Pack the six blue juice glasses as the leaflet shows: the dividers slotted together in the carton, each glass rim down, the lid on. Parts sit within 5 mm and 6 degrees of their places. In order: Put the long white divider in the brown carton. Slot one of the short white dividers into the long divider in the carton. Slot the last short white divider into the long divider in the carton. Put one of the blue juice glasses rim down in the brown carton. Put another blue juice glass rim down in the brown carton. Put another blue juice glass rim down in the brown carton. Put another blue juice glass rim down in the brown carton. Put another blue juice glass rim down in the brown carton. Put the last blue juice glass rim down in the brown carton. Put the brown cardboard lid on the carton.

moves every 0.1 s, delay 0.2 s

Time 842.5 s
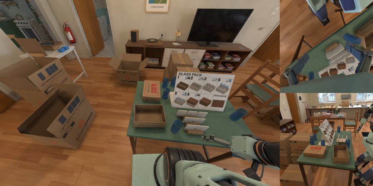C546 R592624279496594534411481542138e534502225

hold
R500500500500499500500
R502499501498494498500
R505497503495487494500
R508495507492478490500
R512493511489470487500
R515490517487462485500
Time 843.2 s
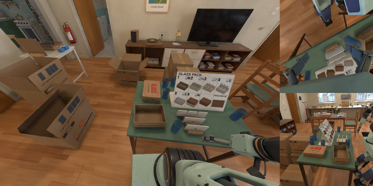C546 R594623280498596529405489529138e535502226

R517486524484454483500
R518482533482448481500e501493535
R517477542481448482500e498494536
R515469546484456485500e496496532
R512463542490473491500e494497524
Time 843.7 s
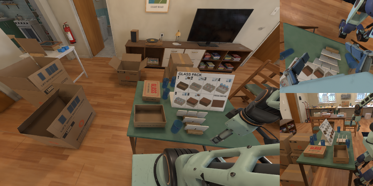C546 R602617291512599506411514456138e537498240

R508459539493482495500e494498521
R502459541494484497500e495499520
R496462541495485499500e497500520
R491466539496486500500e499500519
R487470538496486501500
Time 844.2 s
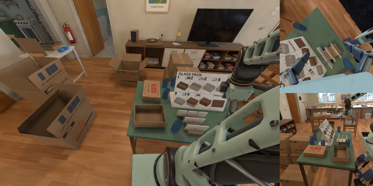C546 R608597315529596496452511413138e535497255

R485474534497487502500
R484478530498488503500
R485481526498489503500
R487486521498491503500
R490490515499493503500
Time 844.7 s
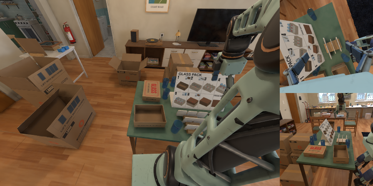C546 R600580336527596496479502402138e535497264

R493493509500496502500e504501502
R497497504500498501500
hold
hold
hold
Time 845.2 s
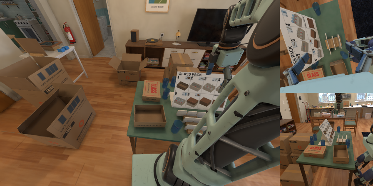C546 R596575342524597497489500401138e537498268

R500511499
R500523499500500500482
R502533499
R502537498500501500462
R502534497
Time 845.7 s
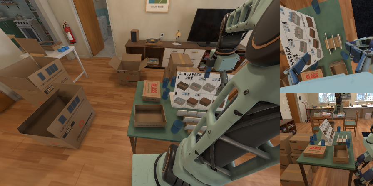C546 R596582342524597497489500401132e537498268

R502525497500500500462
R502520497
R502518498501500499466
R501521499
R499525501500500500471
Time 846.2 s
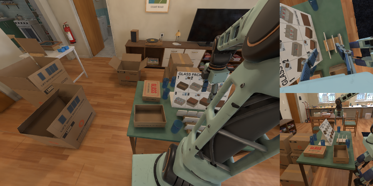C546 R597598340524597497488500401073e539499271

R498533503
R497542504500500500493
R497548503
R498546502
R499537501
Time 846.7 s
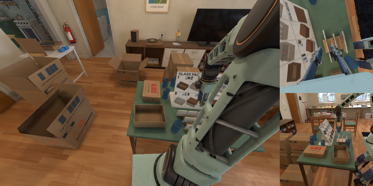C546 R597616341524597497488500401036e542500278

R500525500
R501512500
hold
hold
hold
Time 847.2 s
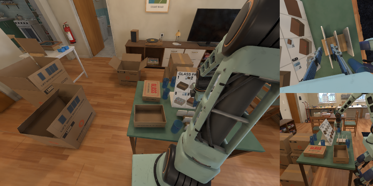C546 R597631341524597497488500401036e546504288

hold
R499509500500500500497
R498518499500500501490
R498522500
R499523500500500500493
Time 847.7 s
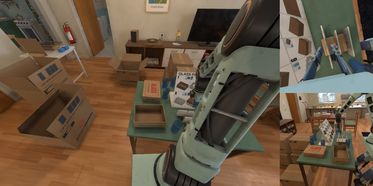C546 R596634341524597497488500401031e546505289

R500521500e507507513
R500517500e507506510
R500510500
hold
hold
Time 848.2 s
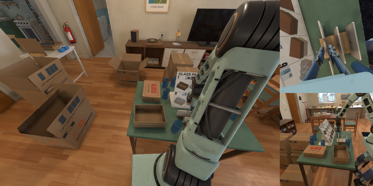C546 R596645341524597497488500401019e550508296

R500499500500500500480
hold
hold
hold
hold
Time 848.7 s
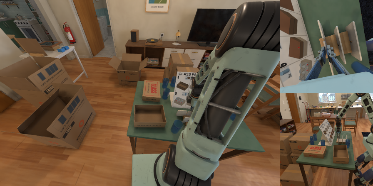C546 R596645341524597497488500401004e550509296

hold
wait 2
R500490500
R500479500
R497471499
R493469499
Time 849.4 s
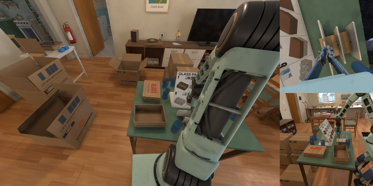C546 R596643341524597497488500401003e550508295

R479469499500499500500
R464472498500498500500
R455479498
R450484498499499501500
R448488498499499501500
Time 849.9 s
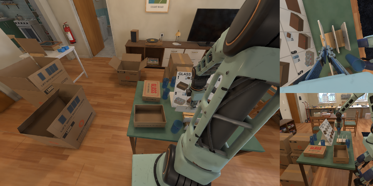C546 R587627341524597498489501401004e542502282

R448490498499499501500
R447491498
R447492498500499501500
R448493499
R448494500500499501500
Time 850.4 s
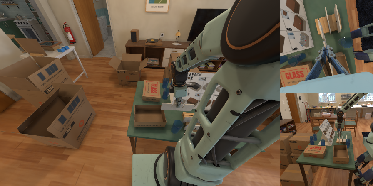C546 R559620340524597498491500400004e533498272

R447495501
R447496500499499500500
R450502500499499500500
R455508501500498501500
R470513501
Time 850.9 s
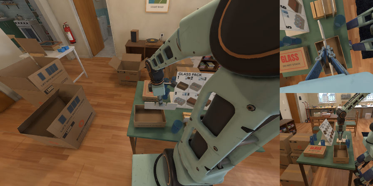C546 R530616340525597498493500400003e529498271

R486514500500498501500
R496509500
R499504500
hold
hold
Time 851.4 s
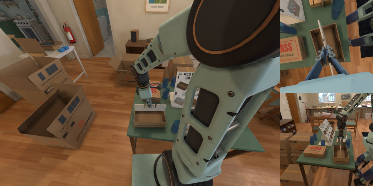C546 R516621341525597499496499400003e526500278

R501506499
R502512498
R501514499
R500513500
R500515500
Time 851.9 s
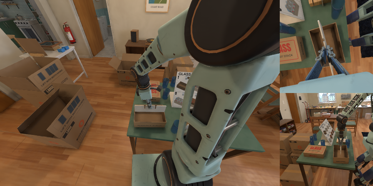C546 R516625340524597499496500400004e526500279

R500518500
R500522500e501506517
R500524500
R500524500
R499523500
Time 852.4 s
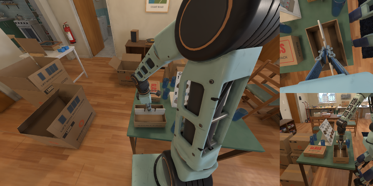C546 R516634340524597499496499400004e525502287

R500518500
R500512500
R500506499
hold
hold
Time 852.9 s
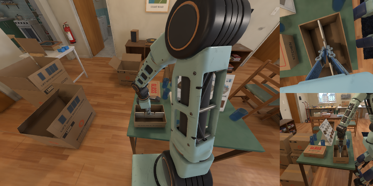C546 R516645340524597499496500400003e524506295

hold
R500500500500500500514
hold
R500500501
hold
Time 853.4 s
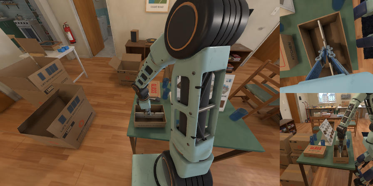C546 R516645340524597499496500400004e524506295

hold
hold
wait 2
R500490500
R501479499
R503472499
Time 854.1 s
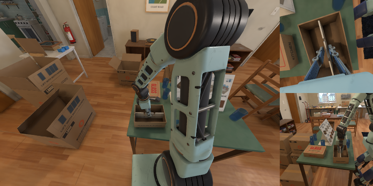C546 R516645340524597499496500400020e524506295

R507471499499500500503
R520477499499501500500
R535484497500502500504
R545494495
R549499496500501500503
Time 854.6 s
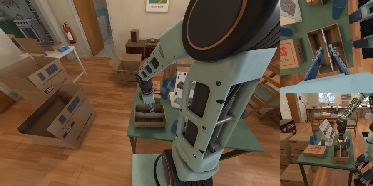C546 R520632340524597499496500400023e527501283

R551502496500502499500
R550503495
R551502494500501499500
R550500494500501500504
R550498493
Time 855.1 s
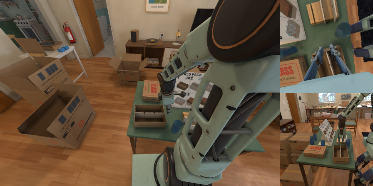C546 R549631336523597498493500400028e532499277

R550495493500501499500
R549492492
R549491492500501499503
R548490491500502499500
R548492491
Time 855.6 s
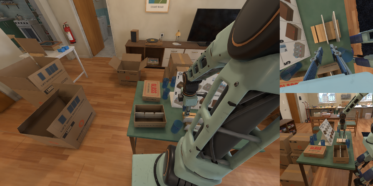C546 R574629332523597498491500400032e537499275

R544498492500501499500
R537505493500501499500
R524511495500502499500
R511513498
R503509500
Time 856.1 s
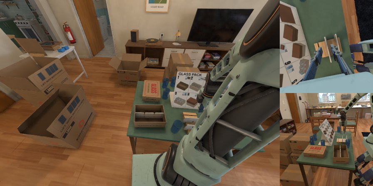C546 R600628327523597497488500401035e543500277

hold
hold
hold
R500509500e506502504
R500518500500500500491e510505510
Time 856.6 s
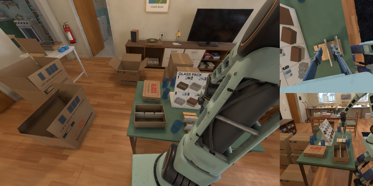C546 R601631327523597497487500401035e546501280

R500523500
R500523501500500500485
R500521500
R500517500
R500509500
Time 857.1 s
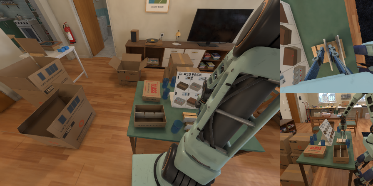C546 R601641327523597497487499401020e550504286

hold
R500500499
R500500499500500500480
R500500500
hold
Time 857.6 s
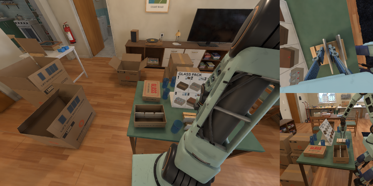C546 R601645327523597497488500401020e552506289

hold
hold
hold
hold
hold
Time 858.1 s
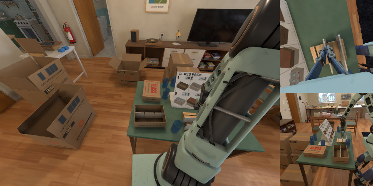C546 R601645327523597497488500401004e552506289

R500490500
R500479500
R499473500500497500500
R496473502499494501500
R488474508499489502500
R481478514499484503500
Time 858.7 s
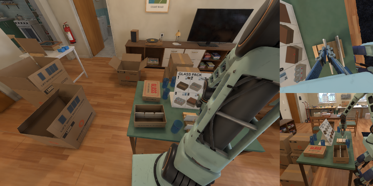C546 R601636327523597498491500400003e549503283

R473482520499482503500
R466488525499481503500
R462493527499481502500
R458495529499481502500
R455496529500482502500
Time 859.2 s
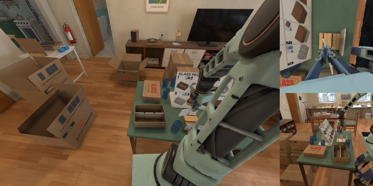C546 R587626337519598502522498402003e543500276

R455497525500482503500
R454496521500481503500
R453495517501482502500
R452494511501482501500
R451493506501481501500
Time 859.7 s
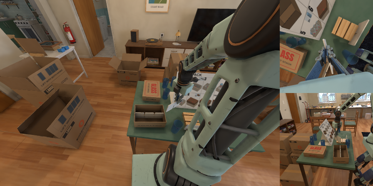C546 R563623351514599508555499417003e539500278

R450492501501481501500
R450492496501482501500
R450491492501482501500
R452491489501482501500
R455494489501482501500
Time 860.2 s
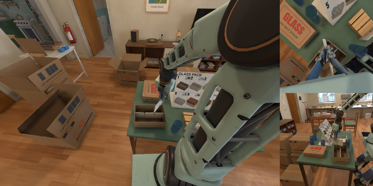C546 R535619353510599514581501441003e533499273

R460497491501482500500
R467501492502482500500
R472503493502481500500
R479507495502482500500
R486510497502484499500
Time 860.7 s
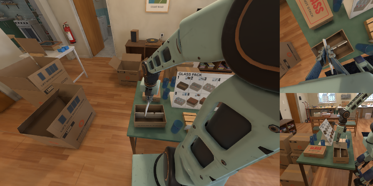C546 R513617348504598520596501473003e529497265

R492510499502487499500
R497509499501492500500
R499505500500496500500
hold
R500500500
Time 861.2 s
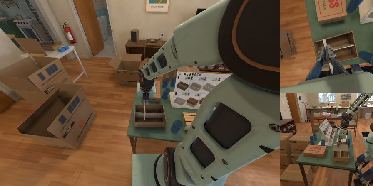C546 R508622347500597523600500496003e528497266

hold
R501501500
R501506500
R501512500
R501515500501500500500
R500514501
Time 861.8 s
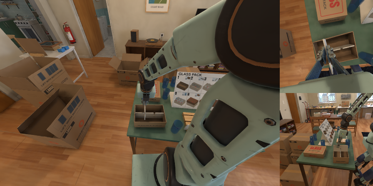C546 R508624347501597523600500497003e528498268

R500516500
R500520500
R500521500
R500521500e503505521
R500522500
